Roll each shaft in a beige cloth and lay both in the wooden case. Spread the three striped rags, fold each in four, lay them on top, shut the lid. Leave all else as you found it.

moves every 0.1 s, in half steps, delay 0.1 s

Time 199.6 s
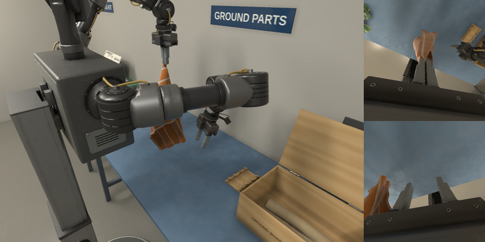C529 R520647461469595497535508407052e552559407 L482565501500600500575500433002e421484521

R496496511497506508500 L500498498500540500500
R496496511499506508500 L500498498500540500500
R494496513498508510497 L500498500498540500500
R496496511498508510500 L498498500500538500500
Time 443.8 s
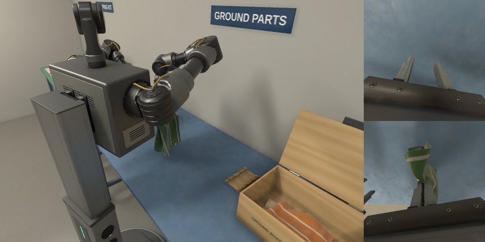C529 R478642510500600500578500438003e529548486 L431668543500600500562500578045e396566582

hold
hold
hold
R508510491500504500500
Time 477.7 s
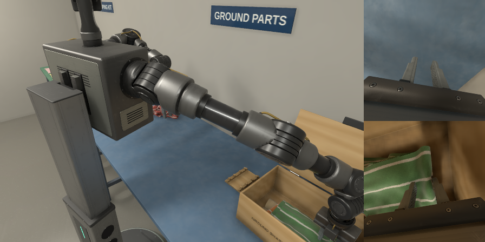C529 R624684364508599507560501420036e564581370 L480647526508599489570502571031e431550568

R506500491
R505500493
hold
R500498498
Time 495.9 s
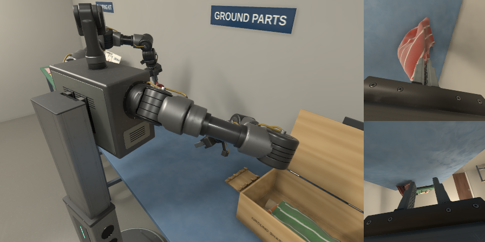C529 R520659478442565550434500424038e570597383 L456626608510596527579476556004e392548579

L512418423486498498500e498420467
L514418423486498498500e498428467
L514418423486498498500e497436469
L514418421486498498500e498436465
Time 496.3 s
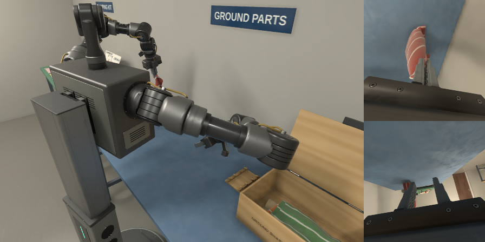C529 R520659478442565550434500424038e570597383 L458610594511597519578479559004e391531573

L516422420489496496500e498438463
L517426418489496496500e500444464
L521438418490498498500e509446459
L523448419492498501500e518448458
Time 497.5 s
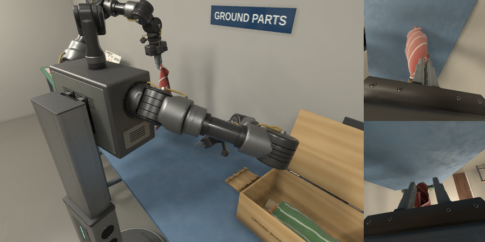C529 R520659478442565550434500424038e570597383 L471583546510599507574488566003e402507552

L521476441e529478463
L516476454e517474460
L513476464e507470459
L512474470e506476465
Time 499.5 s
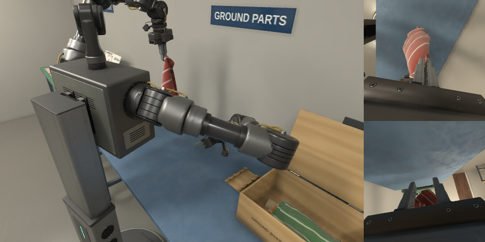C529 R520659478442565550434500424038e570597383 L479566526509599506574490567003e409495533

hold
hold
hold
hold
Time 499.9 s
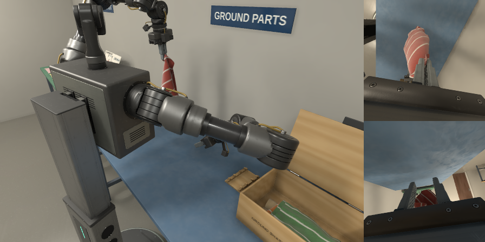C529 R520659478442565550434500424038e570597383 L479566527509599506574490567004e409495533

hold
hold
hold
hold
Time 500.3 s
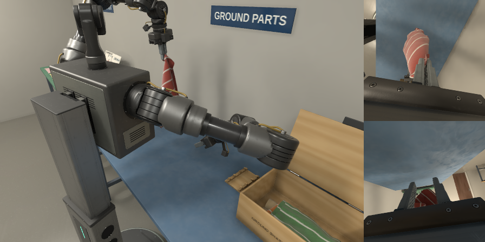C529 R520659478442565550434500424038e570597383 L479566527509599506574490567004e409495533

hold
hold
hold
hold
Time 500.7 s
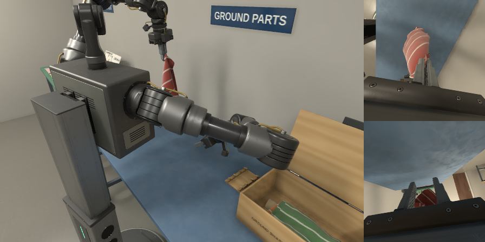C529 R520659478442565550434500424038e570597383 L479566527509599506574490567004e409495533

hold
hold
hold
hold
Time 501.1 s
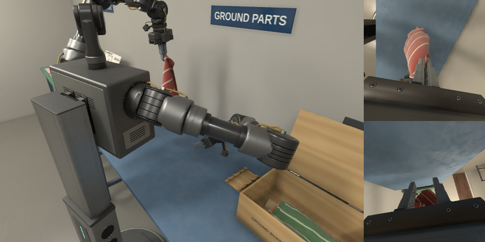C529 R520659478442565550434500424038e570597383 L479566527509599506574490567004e409495533

hold
hold
hold
hold
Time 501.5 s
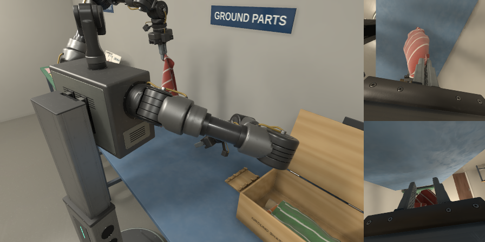C529 R520659478442565550434500424038e570597383 L479566527509599506574490567004e409495533

hold
hold
hold
hold
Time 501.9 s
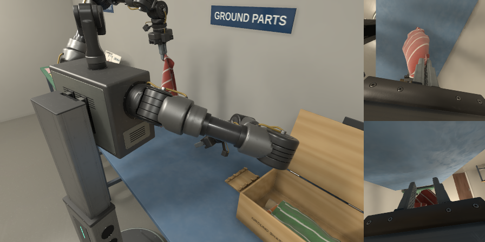C529 R520659478442565550434500424038e570597383 L479566527509599506574490567004e409495533

hold
hold
hold
hold
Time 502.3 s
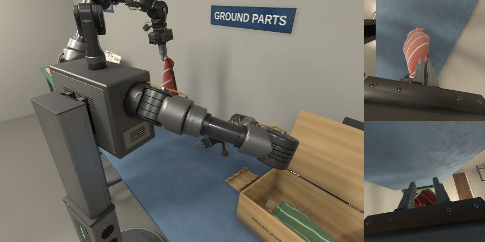C529 R520659478442565550434500424038e570597383 L479566527509599506574490567004e409495533

hold
hold
hold
hold
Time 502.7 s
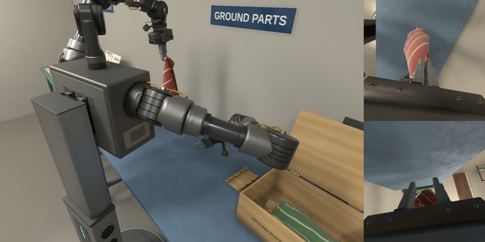C529 R520659478442565550434500424038e570597383 L479566527509599506574490567004e409495533

hold
hold
hold
hold
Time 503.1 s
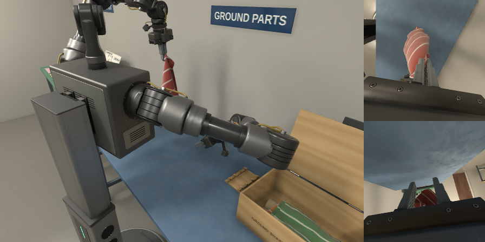C529 R520659478442565550434500424038e570597383 L479566527509599506574490567004e409495533

hold
hold
hold
hold
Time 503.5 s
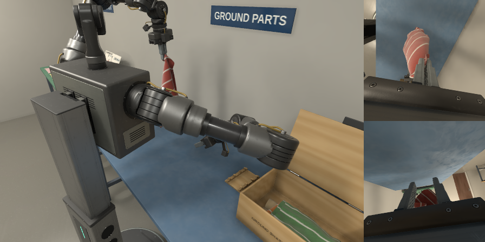C529 R520659478442565550434500424038e570597383 L479566527509599506574490567004e409495533

hold
hold
hold
hold
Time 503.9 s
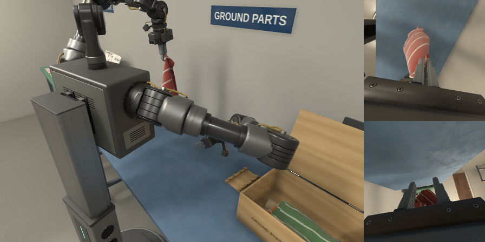C529 R520659478442565550434500424038e570597383 L479566527509599506574490567004e409495533

hold
hold
hold
R495484505503498505500
R490468508508494512500 L500500500500502502500
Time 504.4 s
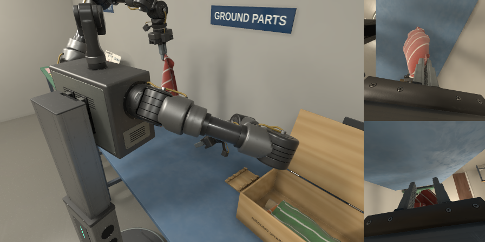C529 R520659478442564550435500424038e570597383 L479566527509599506574490567004e409495533

R488454512512492514500 L500500500500504502500
R486452512511492516500 L500498500500508500500
R485448514511492516500 L500498500500510500500
R485448514511490516500 L498498502500512500500
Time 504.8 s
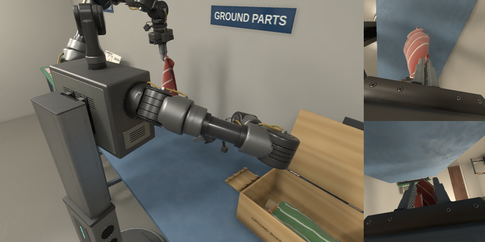C529 R518650480434555551438499421038e570596383 L479566527508599506576490564004e409495533

R485448514513490517500 L498500502502514502500
R485448514513490517500 L498500500502516500500
R488452512511492516500 L500500498502520500500
R488458510510492514500 L500498500502520500500
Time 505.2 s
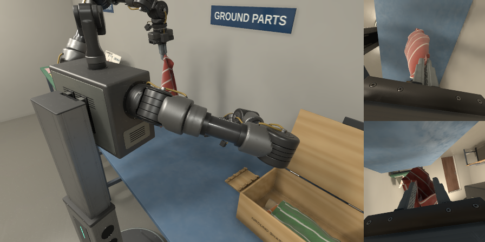C529 R515640483425543551444500417038e570596384 L479566527508599506582490556004e409495533

R493474507 L500500500502522502500
L500500500502522502500
L500500500502524502500
L498500500502526502500
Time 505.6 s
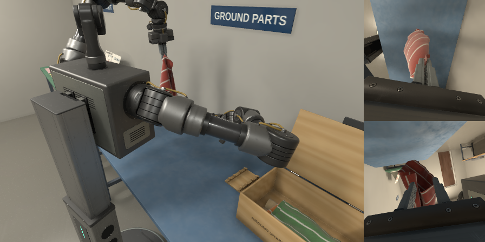C529 R514635484422537550446500416038e570596385 L479566527508599506590490543004e409495532

L498500500502526502500
R498500500 L498500500502526500500
L500498500502526500500e495492491
L500500500502526500500
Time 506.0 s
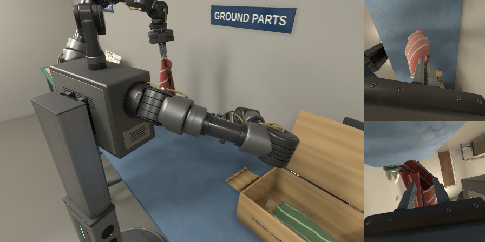C529 R514636484422537550446500416038e570596385 L479566527508599506596491526004e409494531

L500500500502526502500
L498500500502526502500
L500498500502524502500
L500500500504524501500
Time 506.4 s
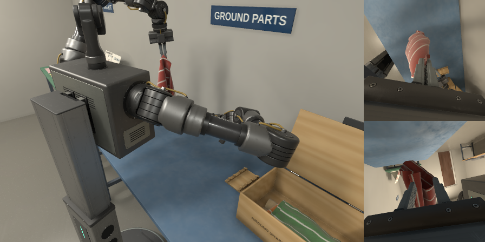C529 R514636484422537550446500416038e570596385 L479566527508600506599492508004e408493530

L500500500502522500500
L498500500502522500500
L498500500502520502500
L498500500502518502500
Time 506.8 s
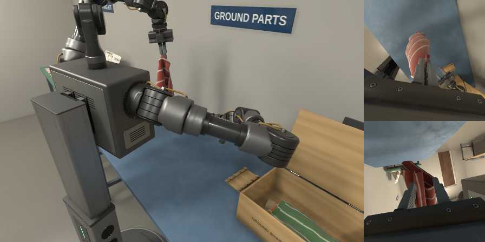C529 R514636484422537550446500416038e570596385 L479566527508599506599492493004e408492529

L500500500502516502500
L500498500502516500500
L500498500502514500500
L500498500500510500500
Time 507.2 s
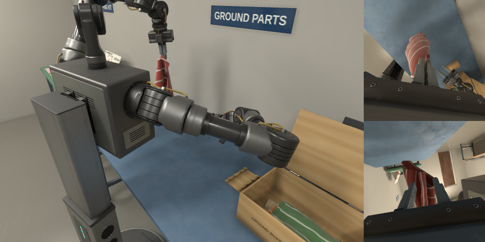C529 R514636484422537550446500416038e570596385 L479566527508599506598494482004e408492528

L500500500500506500500
L500500500500504500500
hold
hold
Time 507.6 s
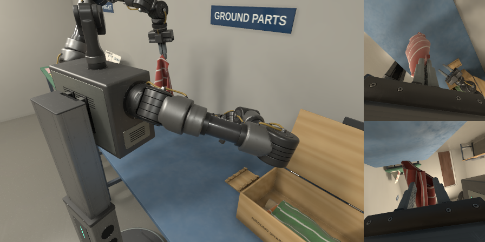C529 R514636484422537550446500416038e570596385 L479566527508599506597494478004e408492528

L498500500
hold
R498500502
R494502511501494504500
R488504522503488507500
R482506533505482509500
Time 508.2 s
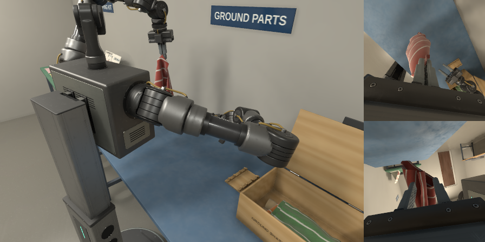C529 R513636484421536549447499415038e571597386 L479566527508599506597494478004e407492528

R478508543506480511500
R473508546506476513500
R475508546506476513503e500520589
R475508546506476513500
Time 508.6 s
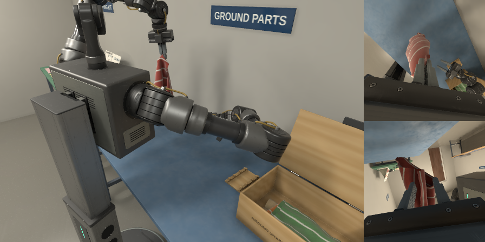C529 R509637492412528539459499409038e571602400 L479566527508599506597494478004e407492528

R476508544504478513500
R479508537504480511500
R485506530503484509500
R491504517
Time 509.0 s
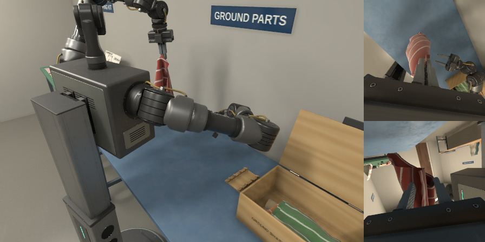C529 R505639501405519525474499403041e570605418 L479566527508599506597494478004e407492528

hold
hold
hold
hold
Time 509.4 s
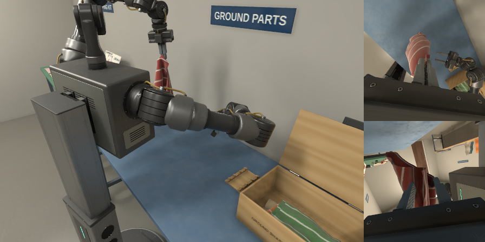C529 R504639503404517522478499402041e569606423 L479566527508599506597494478004e407492528

hold
hold
hold
hold
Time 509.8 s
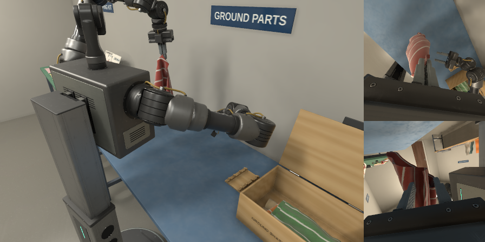C529 R504639503404517522478499402041e569606422 L479566527508599506597494478004e407492528

hold
hold
hold
hold
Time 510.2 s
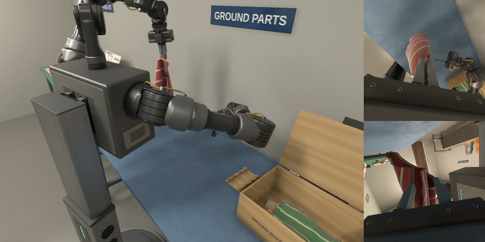C529 R504639503404517522478499402041e569606422 L479566527508599506597494478004e407492528

hold
hold
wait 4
R489502504502492500500
R476504508502484500497
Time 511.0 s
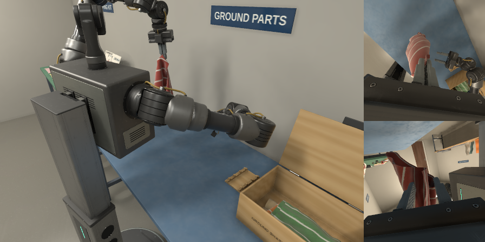C529 R504639503404517522478499402041e569606422 L479566527508599506597494478004e407492528

R469506513500478500500
R467506512498476500500
R468506510500482500500
R466504506500490500500
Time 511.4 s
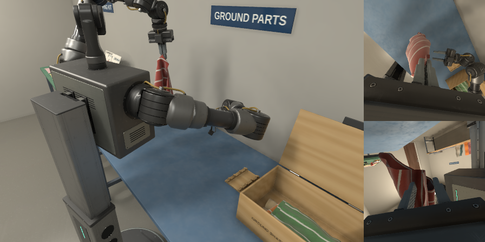C529 R499640505402517509491499400038e567604434 L479566527508599506597494478004e407492528

R469504503
R469504501
R471506501
R469506501
